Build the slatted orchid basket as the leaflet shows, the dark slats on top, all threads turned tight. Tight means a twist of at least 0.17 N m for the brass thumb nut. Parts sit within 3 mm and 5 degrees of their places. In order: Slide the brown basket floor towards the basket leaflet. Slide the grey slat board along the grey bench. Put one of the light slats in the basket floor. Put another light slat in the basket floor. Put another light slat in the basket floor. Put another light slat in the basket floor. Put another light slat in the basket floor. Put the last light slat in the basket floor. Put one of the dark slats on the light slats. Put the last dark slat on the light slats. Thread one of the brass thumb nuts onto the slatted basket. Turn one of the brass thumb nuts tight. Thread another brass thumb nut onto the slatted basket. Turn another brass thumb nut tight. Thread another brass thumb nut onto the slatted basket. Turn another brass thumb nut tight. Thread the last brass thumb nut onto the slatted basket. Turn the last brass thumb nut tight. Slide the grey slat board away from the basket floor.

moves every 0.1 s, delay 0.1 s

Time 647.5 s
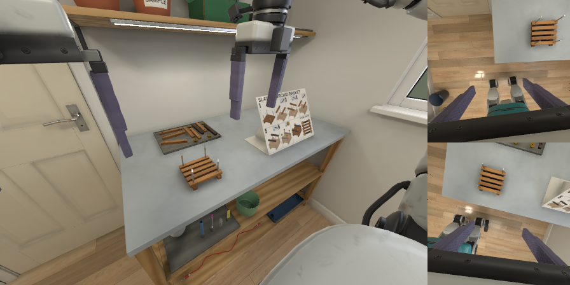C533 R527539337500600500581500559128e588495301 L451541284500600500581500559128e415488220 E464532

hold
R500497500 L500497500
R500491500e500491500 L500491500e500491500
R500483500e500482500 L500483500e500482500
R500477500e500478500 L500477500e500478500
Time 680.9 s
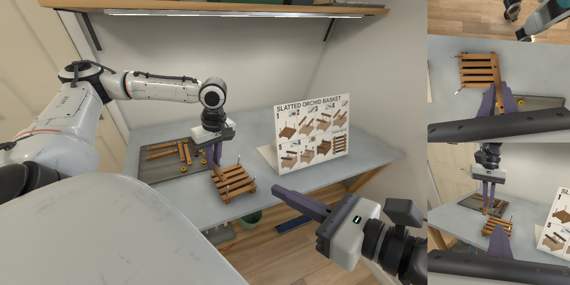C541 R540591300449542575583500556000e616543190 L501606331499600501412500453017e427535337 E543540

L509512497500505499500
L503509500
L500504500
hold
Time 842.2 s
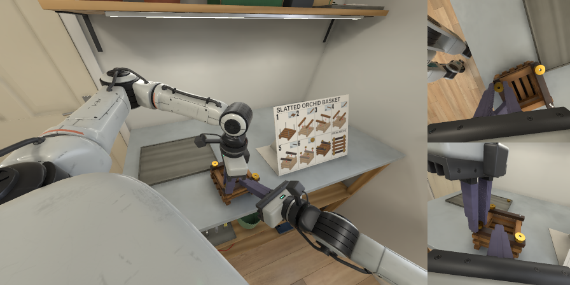C541 R524613323449541576583500556000e604570214 L512614316499600500489500599024e442539341 E543540

hold
hold
L500501500
hold
L500500500500496500500
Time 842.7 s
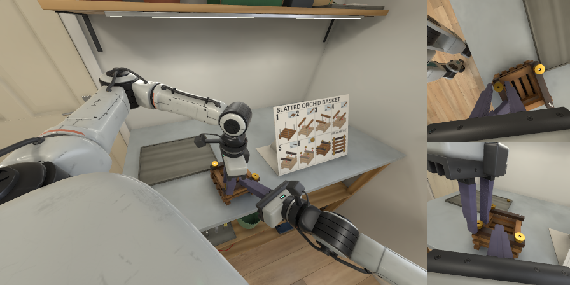C541 R524613323449541576583500556000e604570214 L512614316500600500489500599034e442539341 E543540

L500500500500475500500
L500500500500454501500
L500501500500444501500e500499501
L500501500500442500500
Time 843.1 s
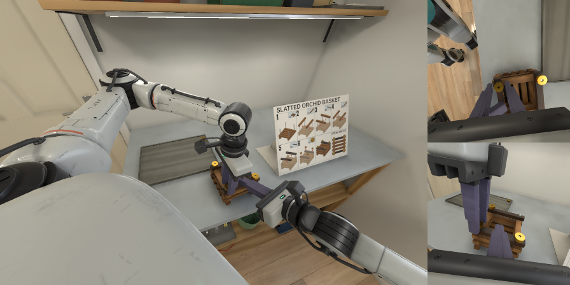C541 R524613323449541576583500556000e604570214 L512614316500600500454500589034e442540341 E543540

L500501500500442500500
L500500500500443500500e499500500
L500499501500442500500
L500500500500442500500e502497499
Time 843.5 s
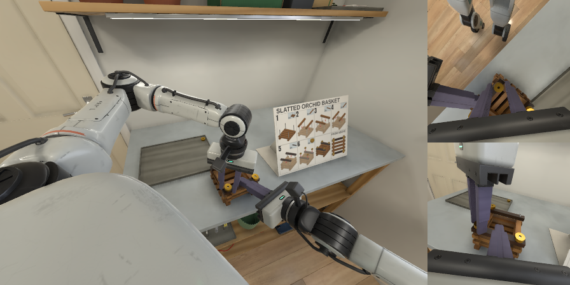C541 R524614323449541576583500556000e604571214 L512615316500600500403500523034e442541341 E543540

L500501500500442501500
L500500500500442501500
L500500501501442500500
L500500501501442500500e500498500
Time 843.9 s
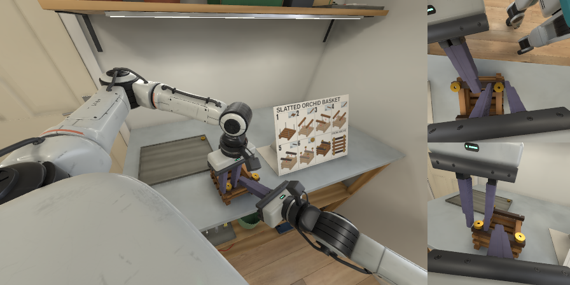C541 R524613323449541576583500556000e604570214 L512614316499600499420499440034e442539341 E543540

L500500500500442500500
L500500500500443500500
L500501500500443500500
L500500500500442500500e500498500
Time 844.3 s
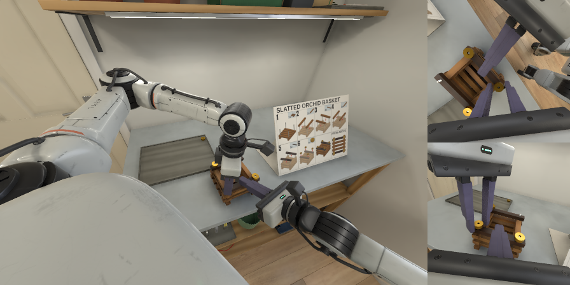C541 R524613323449541576583500556000e604570214 L512614316500600500495500400034e442540341 E543540

L500500500500442500500
L500500500500442500500
L500501501500442500500e499498500
L500501501500442500500
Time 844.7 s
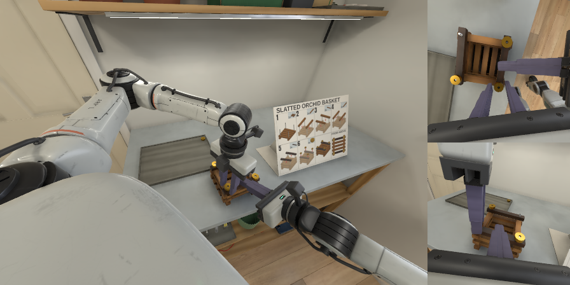C541 R524613323449541576583500556000e604570214 L512615316500600500573500432034e442540341 E543540

L501500500500442500500
L500500500500442500500
L500500500500442500500e500499500
L500500500500446500466
